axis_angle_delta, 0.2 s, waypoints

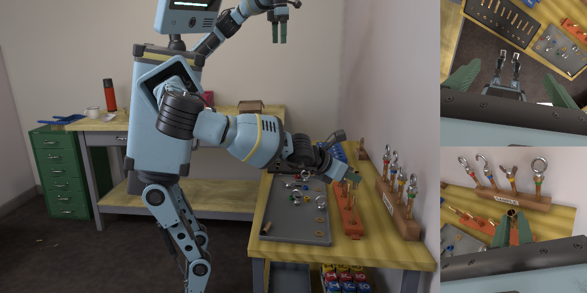R 506 -540 171, 83 21 -51, 23 -97 -2, 14. L 453 26 536, 1 0 -100, 0 -100 0, 110. Base. Camera 72 -1334 558, 8 95 -31, 99 -10 -6

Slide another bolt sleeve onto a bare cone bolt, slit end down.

right position: 0.1 0.0 -1.2; rotation: -0.57 -0.62 0.55 1.4; gripper: 0.9
left position: 0.0 0.0 0.0
base: 0.0 0.0 0.0
